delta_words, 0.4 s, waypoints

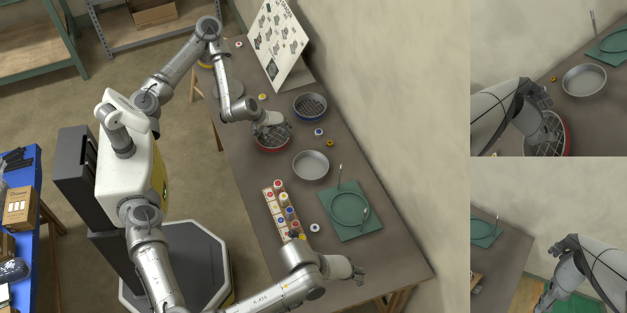R 146 1294 486, 0 100 0, 99 0 10, 104, tips 9 -10 133, 25 112 135, 7 113 135, -11 113 131. L 13 1489 1135, 0 100 0, -95 0 -30, 48, tips 13 -19 134, 25 -83 136, 6 -83 135, -11 -43 71. Base. Camera 1597, -8 81 58, 99 10 0

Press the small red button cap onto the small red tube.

R right 0 tipaway 0 L left 20 down 5 away 153 tipaway 0 open 1t500501500i500500500m500500500r500500499
